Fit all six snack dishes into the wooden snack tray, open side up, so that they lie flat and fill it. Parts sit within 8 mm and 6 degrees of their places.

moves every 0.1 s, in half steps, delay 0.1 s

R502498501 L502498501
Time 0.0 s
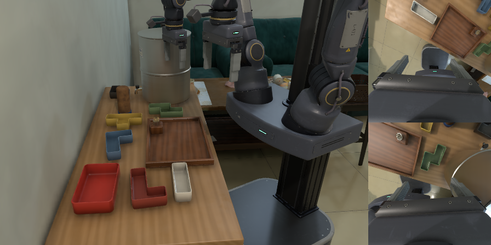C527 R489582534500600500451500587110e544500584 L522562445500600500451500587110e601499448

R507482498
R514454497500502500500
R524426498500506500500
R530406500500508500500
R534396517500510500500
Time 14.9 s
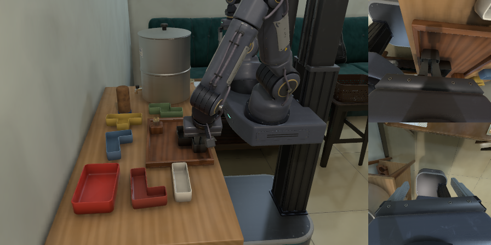C527 R557592650500600500595500530110e613510601 L511627464495588547400500490008e550507453

L486444455482500498503
L475460417472500496503
L469478391465498496496
L466494382463498495500
L464502381463500495500
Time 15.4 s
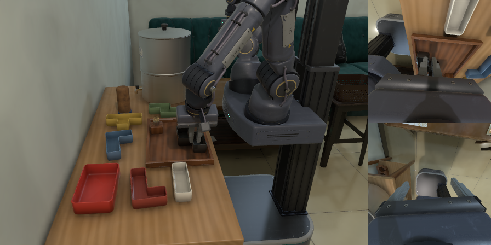C527 R557592650500600500595500530110e613510601 L505616445497596526401500489011e553505456

L467504390465500496500
L473506410471500498500
L479510433477500498500
L490508462
hold
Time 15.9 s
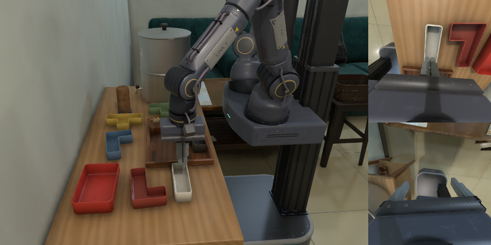C527 R557592650500600500595500530110e613510601 L497618420500600501401500489003e544508455

hold
hold
L502500501498500499500
L502502501
L500516500
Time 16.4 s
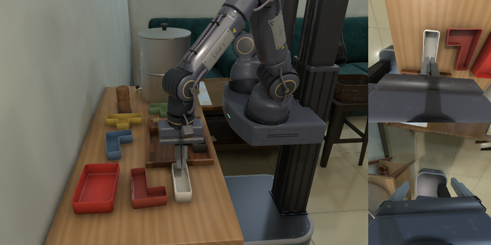C527 R557592650500600500595500530110e613510601 L497618420500600500401500489003e544508456

L501534498
L503544499
L502544501
L502536501
L500524500499500502517
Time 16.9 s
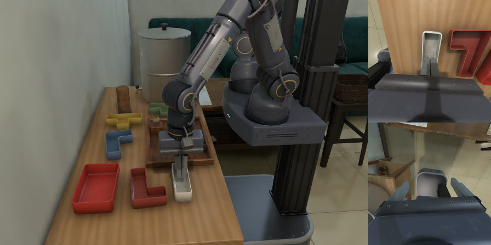C527 R557592650500600500595500530110e613510601 L497628420500600500401500489003e538513453

hold
hold
L502498501
hold
hold
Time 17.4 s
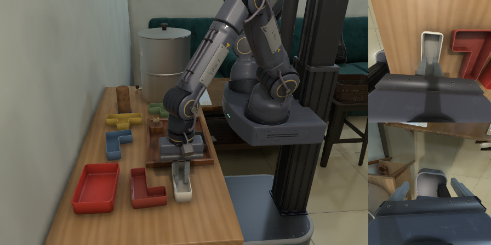C527 R557592650500600500595500530110e613510601 L497630420500600500401500489018e537513453

L500500500
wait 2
L500472500
L500442506
L506430532500500500500
L509434563
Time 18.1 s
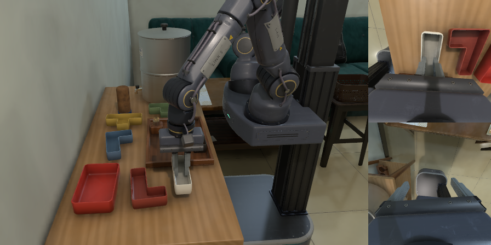C527 R557592650500600500595500530110e613510601 L498621423500600500401500489018e544508456

L512458591
L513480611
L514494620
L517498619
L517500619
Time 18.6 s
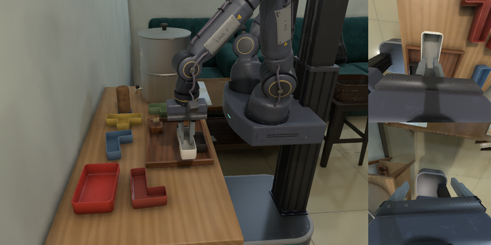C527 R557592650500600500595500530110e613510601 L501615452500600499401500489018e556501464

L515500618
L513498617
L514498620
L516502614
L513506605502502501500
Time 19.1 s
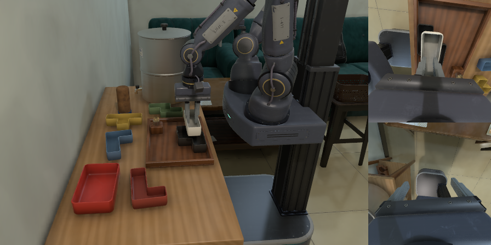C527 R557592650500600500595500530110e613510601 L506615484500600499401500489018e557499471

L511512582
L509516558
L504512531
L501504509501500498500
hold
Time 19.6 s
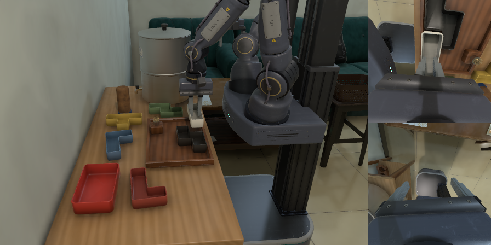C527 R557592650500600500595500530110e613510601 L508618498500600500400500490018e552498477

hold
hold
hold
L500506500
L499514502
L499522502
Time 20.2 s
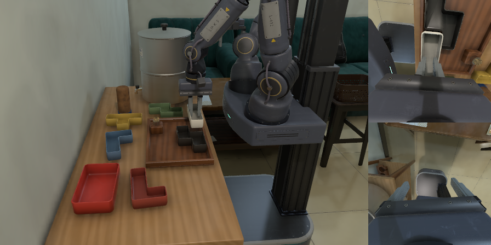C527 R557592650500600499595500530110e613510601 L508619498500600500400500490018e551499478

L500526500
L501530498
L501530498
L501526498
L501520498
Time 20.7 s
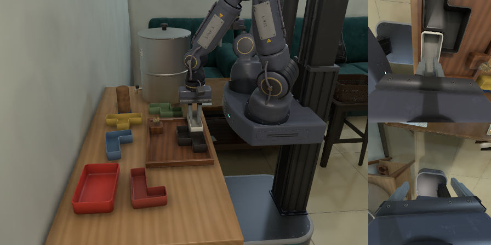C527 R557592650500600499595500530110e613510601 L508627498501600500400501490018e543501482

L501510498
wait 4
L503502499
hold
hold
L503502499500500500491
hold
hold
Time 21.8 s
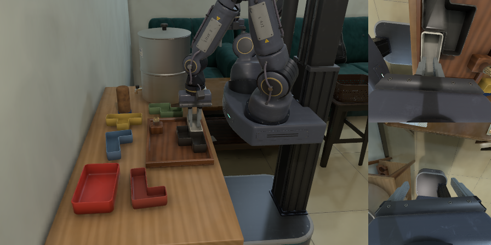C527 R557592650500600499595500530110e613510601 L508629498500600500400500490018e542501483

hold
hold
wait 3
L500474500e525492479
L496450505502500501540e546486468
L480448527510500501540e535490479
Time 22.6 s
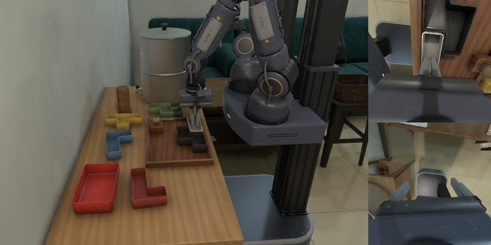C527 R557592650500600499595500530110e613510601 L508625498500600500401500490007e547500479

L460456553515500501540e506498494
L444472573518500502540
L437490581518500502500
L435496585518500502500
L443500577518500502500
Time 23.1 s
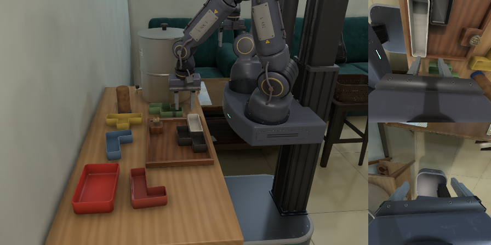C527 R557592650500600500595500530110e613510601 L494617515499599514400500490048e540502482

L452504562516500504500
L465508545512500502500
L482506526
L495502507
hold
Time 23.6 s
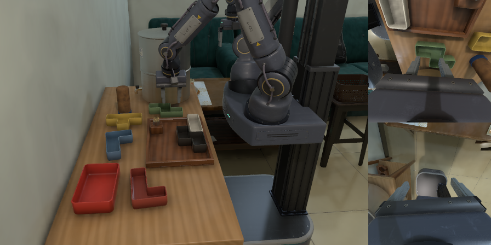C527 R557592650500600499595500530110e613510601 L485618529498597524400500490048e533506485

hold
hold
L501516498
L501534496
L503542497
L503542499
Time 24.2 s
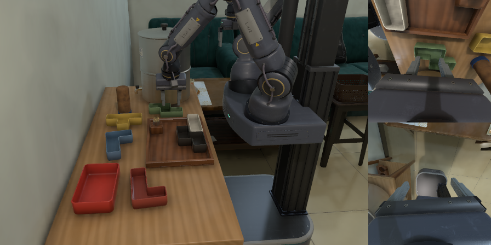C527 R557592650500600499595500530110e613510601 L485623528498597524400500490048e529508486

L500536500
L500524500500500500518
L501510498
hold
hold
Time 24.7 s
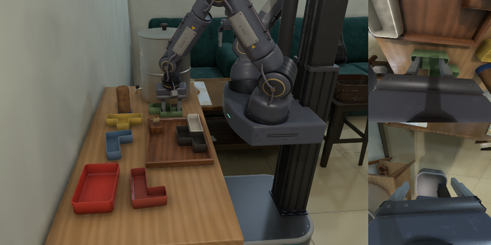C527 R557592650500600499595500530110e613510601 L485630528498597524400500490048e525511487

L502498501
hold
hold
hold
L501468498
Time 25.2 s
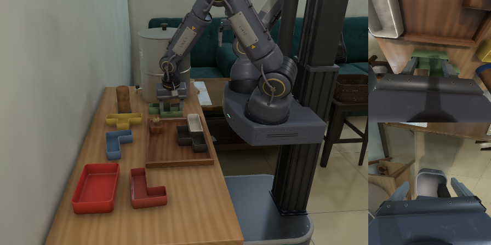C527 R557592650500600499595500530110e613510601 L485630528498597524400500490064e525511487

L502436494
L509416474
L517416447
L525440413
L532472388
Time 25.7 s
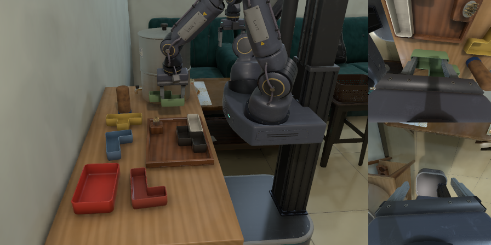C527 R557592650500600499595500530110e613510601 L488612517498597524400500490064e542502477

L536490377
L535498379
L535500379500500500500
L536500377
L537500379
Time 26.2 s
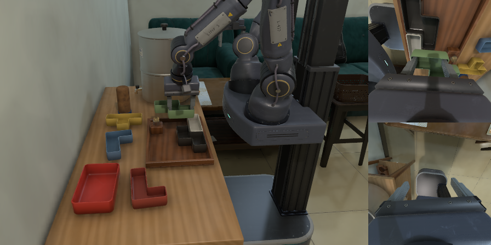C527 R557592650500600499595500530110e613510601 L497611483497597525401500490064e556501464

L537502379
L534508382
L530518392
L522530421
L513538452
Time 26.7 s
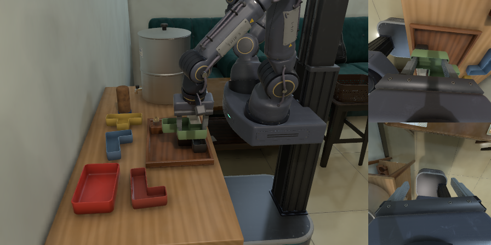C527 R557592650500600499595500530110e613510601 L506614454497597525401500490064e559502459

L506526479
hold
hold
hold
hold
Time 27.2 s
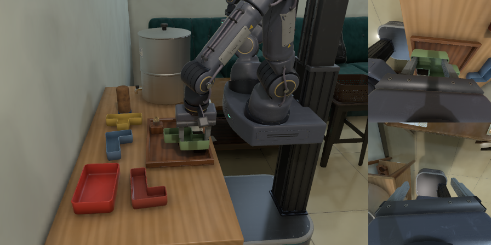C527 R557592650500600500595500530110e613510601 L506618451498597525401500490064e556503457

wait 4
L500504500
L498512499
L498520499
L500526500
L502530501
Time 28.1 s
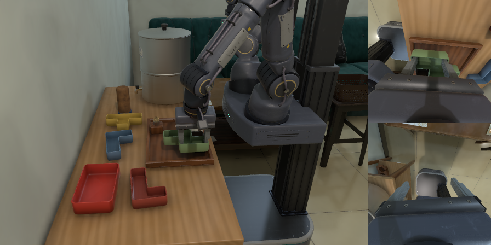C527 R557592650500600500595500530110e613510601 L506621451498597525400500490064e553505456

L504532501
L502526501
L502518501
L500510500
hold
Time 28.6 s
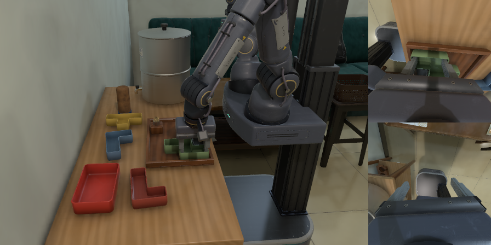C527 R557592650500600500595500530110e613510601 L506629451498597525401500490064e548507455

hold
L500500500500500500490
hold
hold
hold
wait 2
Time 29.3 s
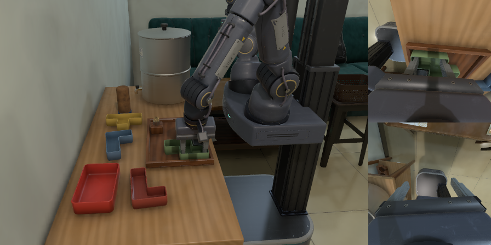C527 R557592650500600500595500530110e613510601 L506629451498597525401500490054e548507455

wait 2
L501472498
L496448494497500501460
L474444472494498500460
L450456444490496499460
L432476424486494497460
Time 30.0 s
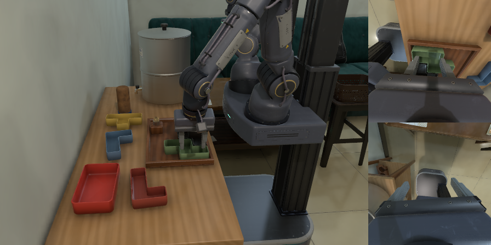C527 R557592650500600500595500530110e613510601 L502619447497598521401500489043e551505457

L423492417486494497471
L420498416485494499500
L423500417485494499500
L429500419485494499500
L432502423485496499500e443546482
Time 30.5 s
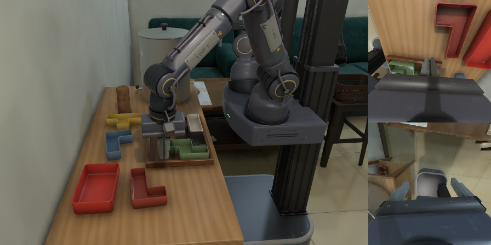C527 R557592650500600500595500530110e613510601 L481617425499600508401500483003e533514454

L444506437488496498500
L461510456492496499500
L478506477
L496500494497500501500
hold
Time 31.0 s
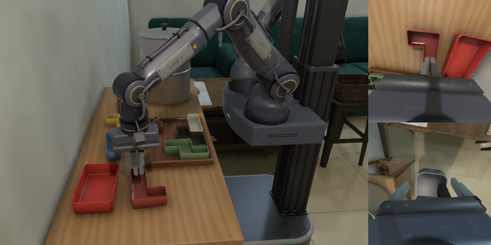C527 R557592650500600500595500530110e613510601 L469619412500600501402500480003e525522452

hold
hold
hold
L500516500
L500534500
L500542500
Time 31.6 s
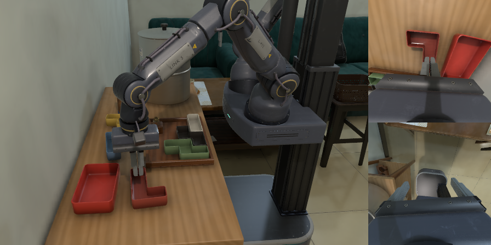C527 R557592650500600500595500530110e613510601 L469621412500600500402500481003e524523451

L502544501
L502534501
L502522501500500500517
L502510501
L500502500
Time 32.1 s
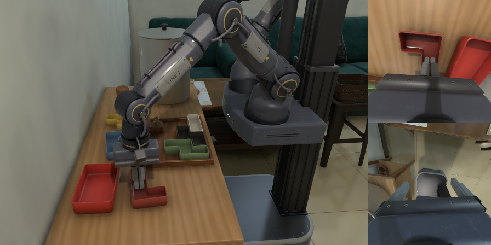C527 R557592650500600500595500530110e613510601 L469630412500600500402500481003e521527450

hold
hold
hold
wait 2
L502472501
L502446505
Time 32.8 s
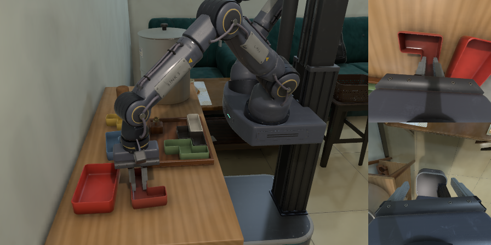C527 R557592650500600500595500530110e613510601 L469630412500600500402500481018e522526450

L506432525500502500500
L510432550500504500500
L512450579500506500500
L517474602500506500500
L516492608500506500500
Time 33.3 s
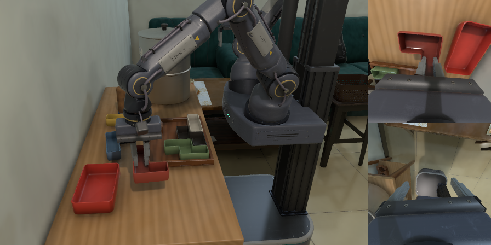C527 R557592650500600500595500530110e613510601 L471615425500600500401500484018e530514459

L518498610500506500500
L516502603500504500500
L515504595501504498500
L512510574501504498500
L509516552500504500500
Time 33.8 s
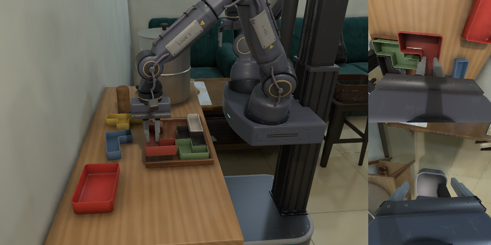C527 R557592650500600500595500530110e613510601 L476616454500600500401500489018e535508469

L505512527
L503504510
hold
hold
hold
hold
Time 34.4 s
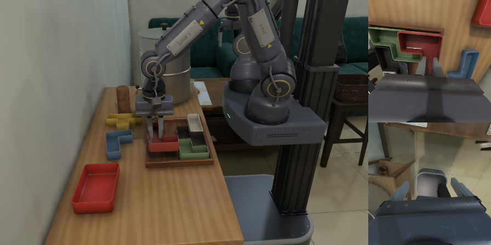C527 R557592650500600500595500530110e613510601 L477618459500600500401500490018e534508470

L500506500
L500514500
L500520500
L503526499
L503530499
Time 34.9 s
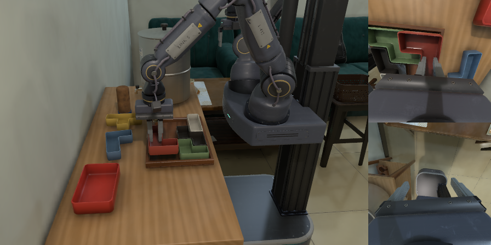C527 R557592650500600500595500530110e613510601 L476623459500600500401500490018e531509470

L502530501
L502526501
L502520501
hold
hold
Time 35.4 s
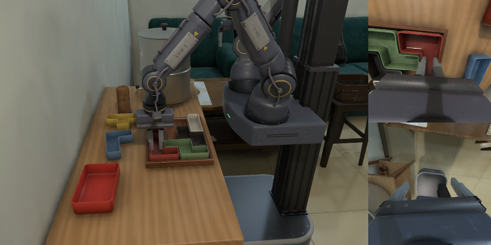C527 R557592650500600500595500530110e613510601 L477629459500600500401500490018e528512469

hold
L502500501500500500491
hold
hold
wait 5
L500474500
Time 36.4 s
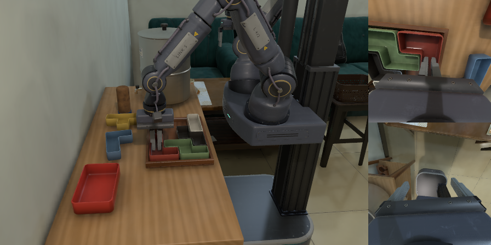C527 R557592650500600500595500530110e613510601 L477629459500600500401500490008e527512470

L494450500500500500503
L466446507500494500503
L434454512500490500503
L410474519500488500503
L399488521500488500496
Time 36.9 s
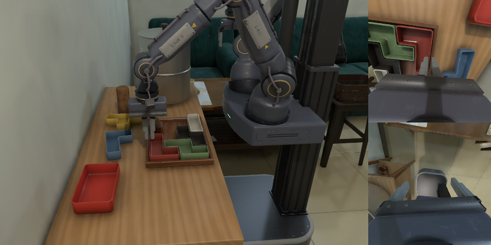C527 R557592650500600500595500530110e613510601 L466618461500600500401500485011e525512473

L399498521500488500500
L406502519500490500500
L424506515499492502500
L447508511499492502500
L473504505
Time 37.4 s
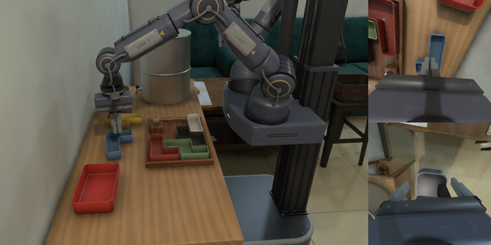C527 R556592650500600500595500530110e613510601 L442618466501600500403500475003e510526478

hold
hold
hold
hold
hold
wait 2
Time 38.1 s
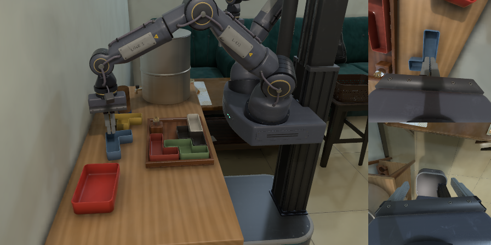C527 R557592650500600500595500530110e613510601 L440619467500600500403500474003e509526479

L503498497
hold
hold
hold
L502514501
L503532499
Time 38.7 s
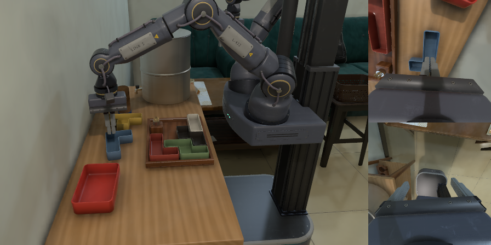C527 R557592650500600499595500530110e613510601 L440620466500600500403500474003e509527478

L503544499
L502544501
L500534500
L502522501502500501517
L502510501
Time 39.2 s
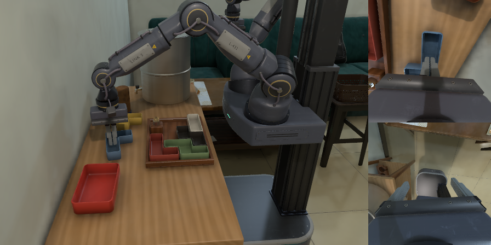C527 R557592650500600499595500530110e613510601 L440630466500600500403500474003e506531478

hold
hold
hold
hold
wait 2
L503470499
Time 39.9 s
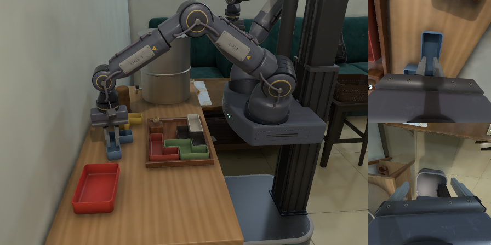C527 R557592650500600500595500530110e613510601 L440631466500600500403500474018e506531478

L503438499500504500500
L507410505500526500500e533460491
L516400514500552500500e543454488
L535404532500566500500
L556420552500572500500
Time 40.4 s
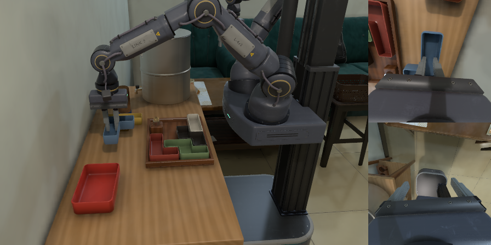C527 R557592650500600500595500530110e613511601 L442611468500600500400500501018e516520476

L572452566500572500500
L583480577500572500500
L588494580500570500500
L590498581500572500500
L588506580501572498500
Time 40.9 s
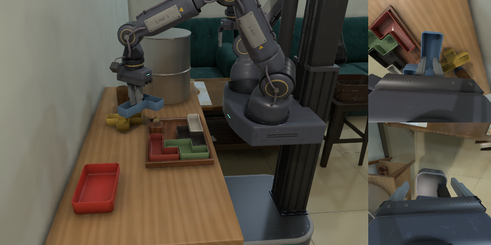C527 R557592650500600500595500530110e613510601 L464602488499600500424499564018e534506476

L583516577501570498500
L572536566500568500500
L558556553500562500500
L535564532501550498500
L517556512501538498500
